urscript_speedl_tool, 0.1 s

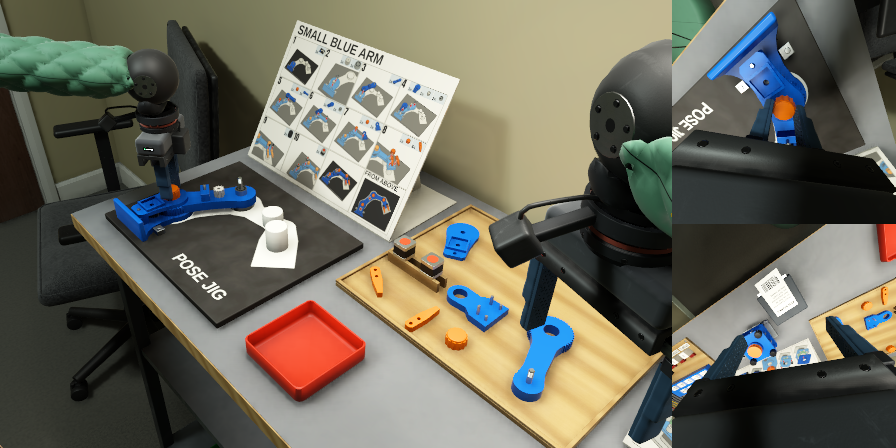R 195 364 326, 0 100 0, -42 0 91, 110. L -295 595 948, 0 100 0, 13 0 99, 29. Base. Camera 663, 0 58 81, 100 -1 0

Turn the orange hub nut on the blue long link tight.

speedl(in_tool([0.000, 0.000, 0.000, 0.00, 0.00, 0.00]), a=5) # right
rq_move(0) # right
speedl(in_tool([-0.002, -0.003, 0.001, -0.01, -0.04, 2.12]), a=5) # left
rq_move(254) # left
set_base([0.000, 0.000, 0.00])
